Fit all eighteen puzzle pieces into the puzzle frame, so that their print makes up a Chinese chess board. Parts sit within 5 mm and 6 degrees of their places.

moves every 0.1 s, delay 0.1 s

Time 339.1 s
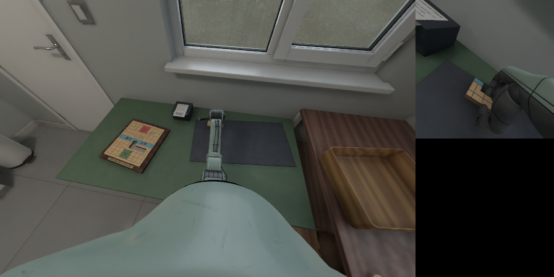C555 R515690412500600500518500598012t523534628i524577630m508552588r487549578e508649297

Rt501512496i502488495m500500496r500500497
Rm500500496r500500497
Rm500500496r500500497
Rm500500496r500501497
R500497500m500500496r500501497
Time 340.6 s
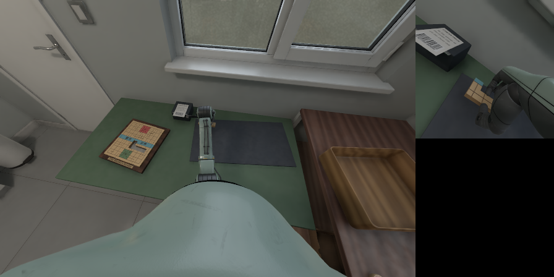C555 R497679405500600501521499598011t523535628i523577630m508554576r487551567e502651294

R445501478499502500500
R445500478499502500500
R444500478500502500500
R444500478500502500500
R445500479500502501500
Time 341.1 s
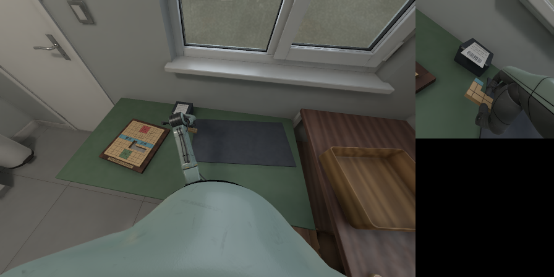C555 R466679392501600501525499597011t523535628i523577630m508554576r487551567e490654286

R445500479499502501500
R445500478499502500500
R444500478500502500500
R444500478500502500500
R445500478500502500500
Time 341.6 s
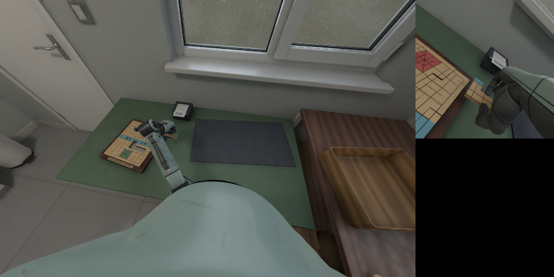C555 R436679380501600501529499596011t523535628i523577630m508554576r487551567e478652283

R445500478499502501500
R445502479499502501500
R445503479500502500500
R448503480500502500500
R454503482500502501500
